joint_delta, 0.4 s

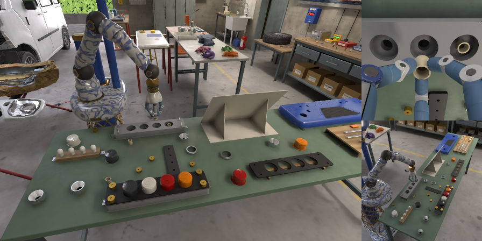R joints -46 32 12 104 -9 46 2, 327 378 112, 1 0 -100, 50 87 0, 16, tips 0 -16 146, 14 8 146, -14 8 146. Torso joints 585. Base. Camera 1244 325 700, -81 18 -57, 20 98 1

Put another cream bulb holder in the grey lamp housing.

R488547490506486446515485t500509495i489492493m511494494 B500500500
